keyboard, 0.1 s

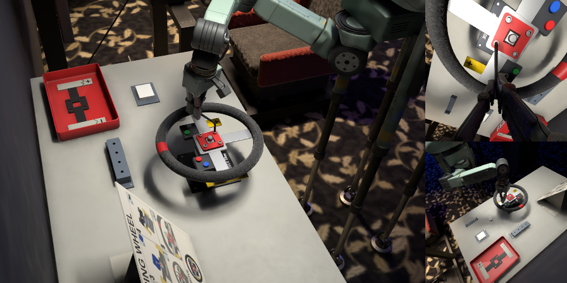R -13 838 939, -11 99 11, -67 0 -74, 4. Base. Camera 1844, 3 71 70, 100 -4 0

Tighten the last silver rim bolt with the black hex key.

> d9 w6 e9 x4
